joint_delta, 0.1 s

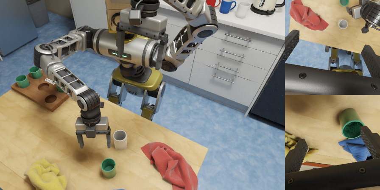R joints 106 0 -101 73 -81 75 -132, 492 82 942, 21 9 -97, -41 91 0, 93. L joints 161 27 -119 61 -45 116 -153, 383 220 1323, 21 -2 -98, -9 -100 0, 110. Torso joints 336. Base. Camera 832 422 1691, -64 -27 -72, -40 92 1

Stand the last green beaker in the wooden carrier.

R485445507430498499457500 B500500500
